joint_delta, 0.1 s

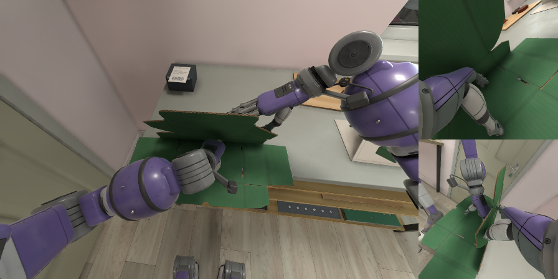R joints 72 41 -36 107 89 -92 -39, 441 -118 948, -5 -2 -100, -1 100 -2, 72, tips 21 63 112, 26 146 93, 4 153 102, -18 145 97. L joints 49 27 -61 128 0 -89 54, 394 8 815, 7 -1 -100, -97 22 -7, 96, tips 15 11 122, 24 -106 124, 8 -105 126, -10 -40 66. Torso joints 421. Base. Head 5 55. Camera 160 7 1291, 57 5 -82, 9 -100 0

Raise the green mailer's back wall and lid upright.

R501498500495503498497503t500497503i501493508r500500500 L496504498490501512500491t499495501i500500500m499505501r500500500 E499500
